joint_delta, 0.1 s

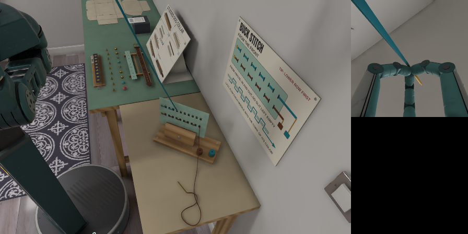R joints 124 101 82 61 -70 -6, -18 -431 949, 31 -37 88, -31 83 46, 0, tips 0 -5 138, 10 6 137, -6 3 138. Torso joints 579. Base. Camera -194 -753 889, 56 37 -74, 59 -81 4

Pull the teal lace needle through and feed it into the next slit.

R508518467511508489506t500515488i482490484m519490482 B500500500
